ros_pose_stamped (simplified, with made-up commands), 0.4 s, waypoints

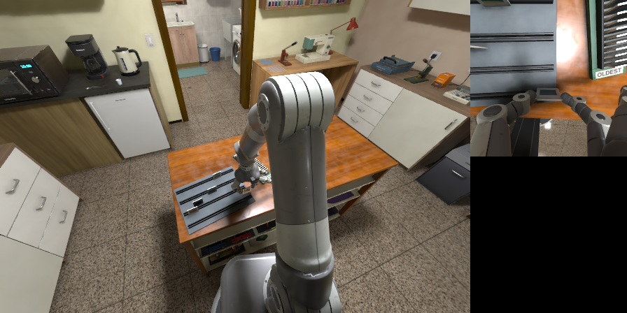R 506 59 78, 2 -5 -100, 34 -94 6, 45, tips 0 -35 176, 30 126 156, 0 33 178, -30 126 156. Camera 20 151 832, 68 -5 -73, -7 -100 0
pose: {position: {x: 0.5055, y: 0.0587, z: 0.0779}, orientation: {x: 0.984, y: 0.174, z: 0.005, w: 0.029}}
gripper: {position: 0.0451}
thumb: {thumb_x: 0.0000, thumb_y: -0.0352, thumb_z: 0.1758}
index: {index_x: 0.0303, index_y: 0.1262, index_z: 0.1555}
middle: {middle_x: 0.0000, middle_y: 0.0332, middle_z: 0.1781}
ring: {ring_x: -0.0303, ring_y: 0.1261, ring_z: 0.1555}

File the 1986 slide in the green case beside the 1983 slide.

pose: {position: {x: 0.5176, y: 0.0579, z: 0.1297}, orientation: {x: 0.984, y: 0.178, z: 0.006, w: 0.029}}
gripper: {position: 0.0301}
thumb: {thumb_x: 0.0000, thumb_y: -0.0280, thumb_z: 0.1740}
index: {index_x: 0.0303, index_y: 0.1256, index_z: 0.1560}
middle: {middle_x: 0.0000, middle_y: 0.0220, middle_z: 0.1751}
ring: {ring_x: -0.0303, ring_y: 0.1256, ring_z: 0.1560}
